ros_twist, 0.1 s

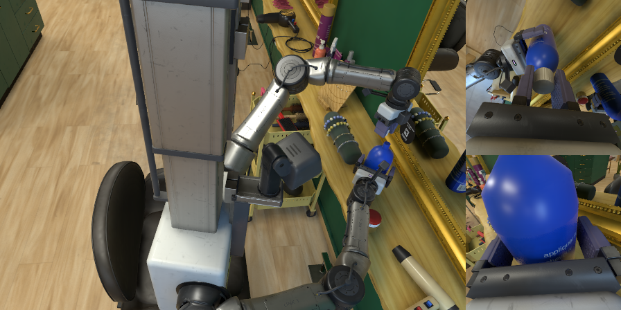R 546 395 138, 42 91 0, 91 -42 0, 94. L 524 409 291, 0 0 -100, 78 63 0, 29. Base. Camera 116 -496 1008, -6 70 -71, 99 13 5

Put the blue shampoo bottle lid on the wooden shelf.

right_twist: {linear: {x: -0.046, y: -0.096, z: -0.001}, angular: {x: 0.00, y: 0.00, z: 0.00}}
right_gripper: {position: 0.094}
left_twist: {linear: {x: -0.097, y: 0.097, z: -0.015}, angular: {x: 0.02, y: 0.00, z: -0.71}}
left_gripper: {position: 0.000}
cmd_vel: {linear: {x: 0.000, y: 0.000}, angular: {z: 0.00}}
